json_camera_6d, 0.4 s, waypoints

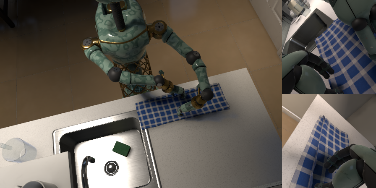R 203 6 1327, 10 41 91, 98 11 -16, 32, tips 13 17 105, 18 61 105, 3 62 105. L 237 94 1279, 13 40 91, 95 -33 1, 32, tips 13 -17 104, 18 -61 105, 4 -62 105. Camera 2182, -11 -41 -91
{"right": {"position": [0.203, 0.006, 1.327], "rotation": [0.170, -0.906, 0.388, 0.980, 0.115, -0.160], "gripper": 0.032, "thumb": [0.013, 0.017, 0.105], "index": [0.018, 0.061, 0.105], "middle": [0.003, 0.062, 0.105]}, "left": {"position": [0.237, 0.094, 1.279], "rotation": [-0.299, -0.859, 0.415, 0.946, -0.325, 0.009], "gripper": 0.032, "thumb": [0.013, -0.017, 0.104], "index": [0.018, -0.061, 0.105], "middle": [0.004, -0.062, 0.105]}}

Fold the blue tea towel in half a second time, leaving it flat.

{"right": {"position": [0.207, 0.003, 1.340], "rotation": [0.167, -0.907, 0.385, 0.981, 0.113, -0.161], "gripper": 0.032, "thumb": [0.013, 0.017, 0.105], "index": [0.018, 0.062, 0.105], "middle": [0.003, 0.062, 0.105]}, "left": {"position": [0.232, 0.104, 1.293], "rotation": [-0.248, -0.872, 0.421, 0.961, -0.278, -0.008], "gripper": 0.032, "thumb": [0.013, -0.017, 0.104], "index": [0.018, -0.061, 0.105], "middle": [0.004, -0.062, 0.105]}}
